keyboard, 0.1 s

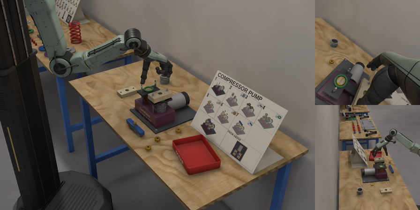R -15 866 1606, 0 100 1, 83 0 55, 115, tips 19 -12 148, 31 123 150, 9 125 150, -13 49 80. Base. Camera 1103, 0 54 84, 100 1 0

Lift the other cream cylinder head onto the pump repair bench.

> d7 f9 s11
